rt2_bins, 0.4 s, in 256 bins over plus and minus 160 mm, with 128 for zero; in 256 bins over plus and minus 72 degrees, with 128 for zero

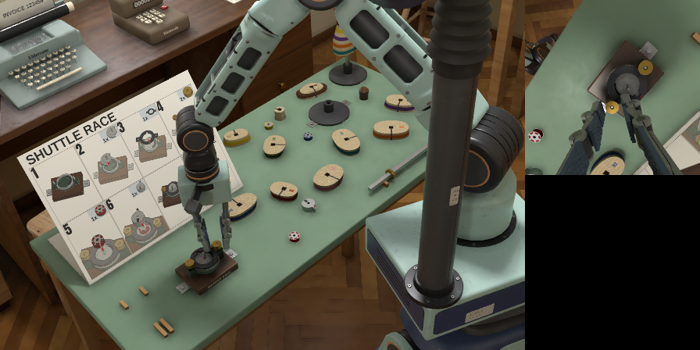R 304 400 70, 0 1 -100, 24 97 1, 27. Base. Camera -658 535 1042, 74 -19 -65, -33 -94 -10

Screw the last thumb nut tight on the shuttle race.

0 128 128 128 128 128 75 235 128 128 128
